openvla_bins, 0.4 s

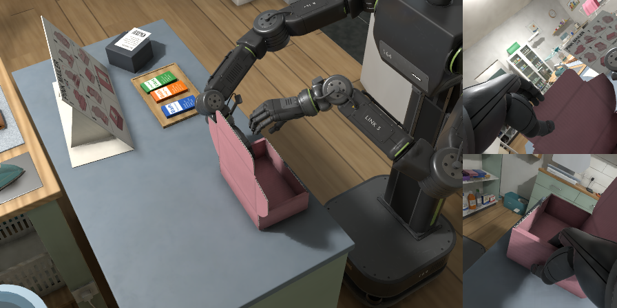R 54 4 1608, 34 53 77, 46 62 -63, 4, tips 13 33 102, 15 49 105, 3 50 104, -10 50 102, -23 51 91. L 76 -65 1317, -44 63 64, 90 24 38, 36, tips 13 -15 104, 18 -64 105, 4 -64 105, -10 -64 102, -23 -65 92. Base. Camera 2089, -5 -66 -75

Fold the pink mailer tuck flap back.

128 128 128 128 128 128 0 128 128 128 128 128 128 128 128 128 128 128 128 128 128 128 91 127 103 123 85 105 114 128 128 128 128 128 128 128 128 128 128 128 128 128 128 128 128 128 128
